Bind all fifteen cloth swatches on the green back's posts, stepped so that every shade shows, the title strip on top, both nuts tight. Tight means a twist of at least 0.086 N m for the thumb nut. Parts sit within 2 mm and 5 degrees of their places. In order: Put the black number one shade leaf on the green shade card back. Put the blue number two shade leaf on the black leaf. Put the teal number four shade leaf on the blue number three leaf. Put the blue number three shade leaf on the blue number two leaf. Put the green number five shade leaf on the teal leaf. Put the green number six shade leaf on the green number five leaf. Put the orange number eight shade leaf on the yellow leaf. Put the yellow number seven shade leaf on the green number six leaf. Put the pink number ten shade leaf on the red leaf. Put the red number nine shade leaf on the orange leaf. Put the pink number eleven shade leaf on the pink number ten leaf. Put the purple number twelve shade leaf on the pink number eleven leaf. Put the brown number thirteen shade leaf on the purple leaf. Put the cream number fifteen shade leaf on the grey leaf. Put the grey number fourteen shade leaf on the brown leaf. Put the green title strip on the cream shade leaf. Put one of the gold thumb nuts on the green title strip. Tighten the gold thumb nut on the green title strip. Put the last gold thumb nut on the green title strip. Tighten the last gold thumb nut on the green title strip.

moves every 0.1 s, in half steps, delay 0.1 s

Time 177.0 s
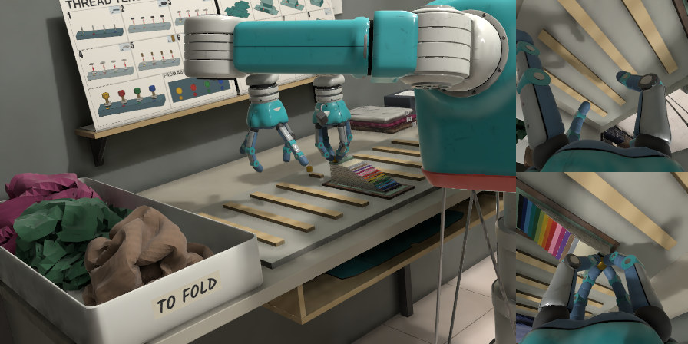C516 R529591595500600500474500597010t500488622i512500623m500512622r488500622e590541636 L494581561500600500577500564058t500535624i597500608m500464623r405500610e480515491

R501496498500614503500e501512498
R501496498500614503500
R501496498500606500500
R501496498500566500500
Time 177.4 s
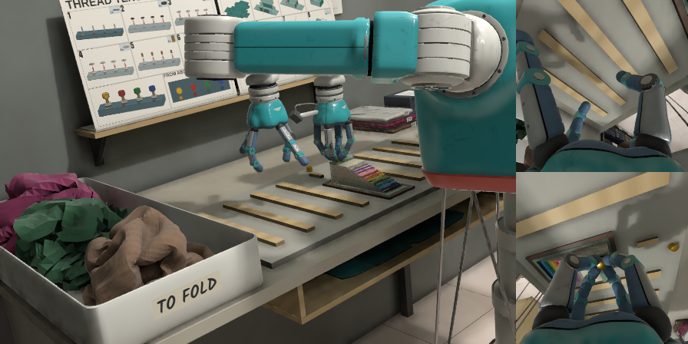C516 R529591595500600500554500584010t500488622i512500623m500512622r488500622e590544635 L494581561500600500577500564058t500535624i597500608m500464623r405500610e480515490

hold
R501496498500504500500
hold
Rt500505498i492500496m500492496r508500496
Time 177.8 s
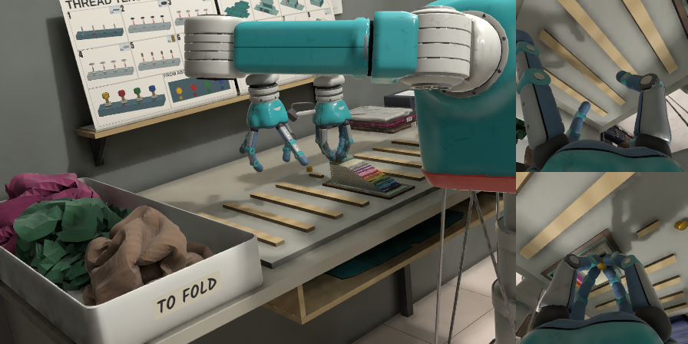C516 R529591595500600500563500578010t500488622i512500623m500512622r488500622e590545635 L494581561500600500577500564058t500535624i597500608m500464623r405500610e480515490

R501496498502496501500t500502499i497500499m500497499r503500499
R501496498502488501500t500499500i501500500m500501500r499500500
R501496498500466500500t500498500i502500500m500502500r498500500
R503496500498444499500t500497500i503500500m500503500r497500500
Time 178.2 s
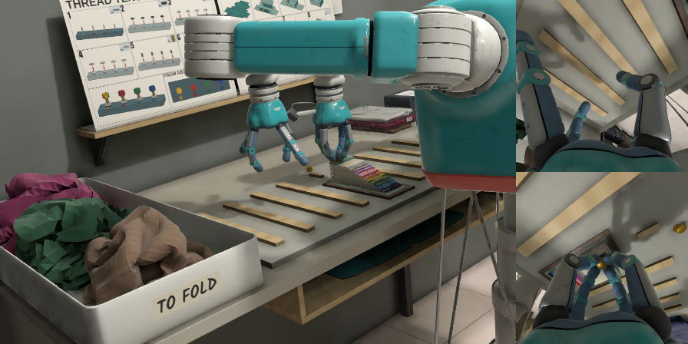C516 R529591595500600500553500585014t500487623i513500623m500514623r486500623e590544635 L494581561500600500577500564058t500535624i597500608m500464623r405500610e480515490

R503496500498416499500
R501498498500396500500e499480504
R501498498500386500500t500499500i502500500m500502500r498500500
R501496498500386500500t500499500
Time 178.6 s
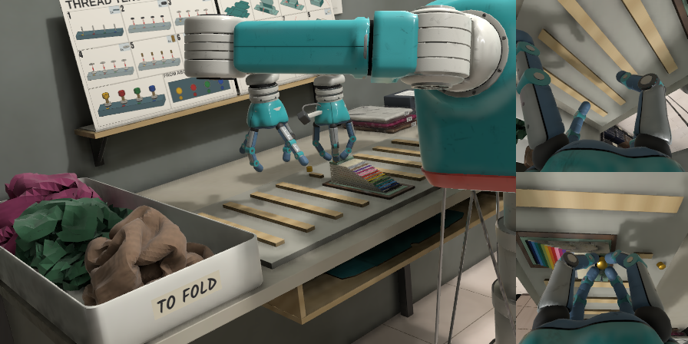C516 R529591595500600500484500599018t500484623i515500623m500516623r484500623e590541636 L494581561500600500577500564058t500535624i597500608m500464623r405500610e480515491

R503498500498386499500t500499500
R501498498498386499500t500499500i501500500
R501498498500384500500
R501496498500386500500
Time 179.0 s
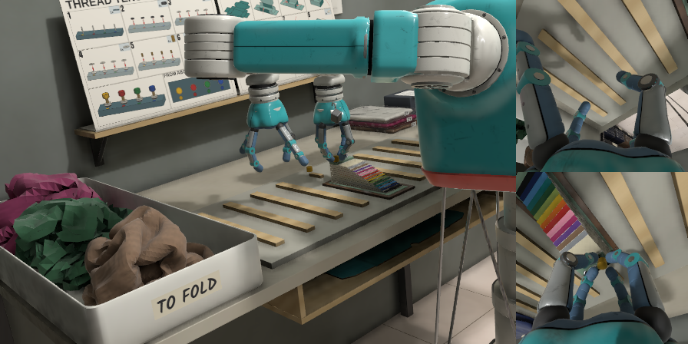C516 R529591595500600499414500551020t500483623i517500623m500517623r483500623e590539636 L494581561500600500577500564058t500535624i597500608m500464623r405500610e480515491

R501496498500386500500e497482503
R502498501500384500500
R502496501501386498500
R501496498501384498500
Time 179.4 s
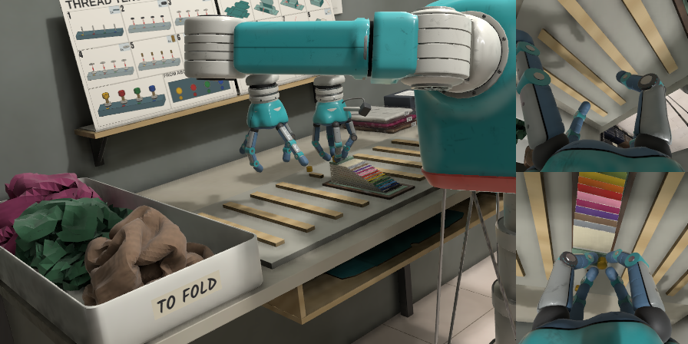C516 R529591595500600500405500469020t500483623i517500623m500517623r483500623e589535637 L494581561500600500577500564058t500535624i597500608m500464623r405500610e480515490

R500498497500384500500
R501498498498384499500
R503496500498384499500
R501496498500386500500e497484500
